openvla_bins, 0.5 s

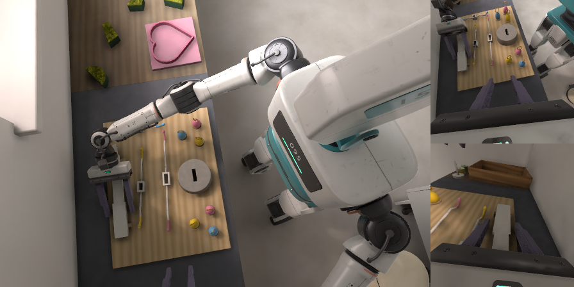R -327 230 1008, 13 96 26, -99 15 -4, 72. L -99 361 823, -5 -27 96, 100 -9 3, 50. Base. Camera 1915, 0 -27 -96

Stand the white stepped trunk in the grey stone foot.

128 128 128 128 128 128 64 128 128 128 128 128 128 99 128 128 128
